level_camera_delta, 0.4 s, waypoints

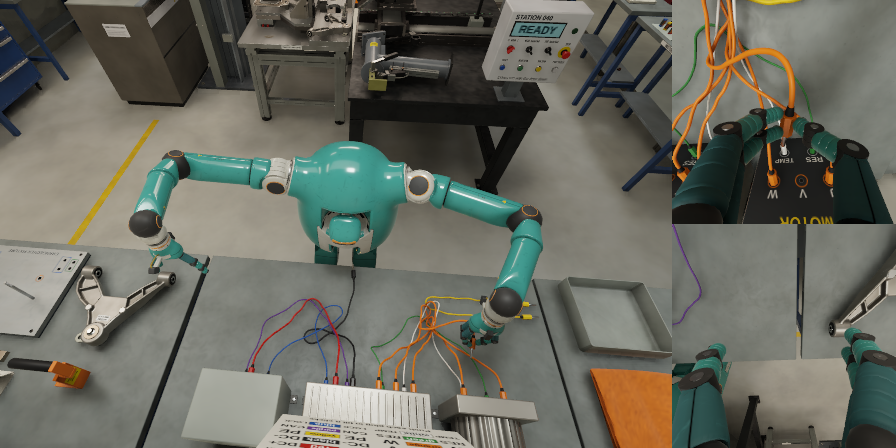R -487 895 496, -1 100 1, -100 -1 7, 126, tips 0 -75 146, 12 74 147, -12 74 147. L 408 994 303, -4 99 -9, 97 2 -23, 9, tips 0 18 145, 12 -9 147, -12 -7 145. Base. Camera 1972, 0 80 60, 100 0 0

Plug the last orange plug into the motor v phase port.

R500500499500500500500t500500500i500500500m500500500 L515524416499494499491t500478490i500518491m500515493 B500500500
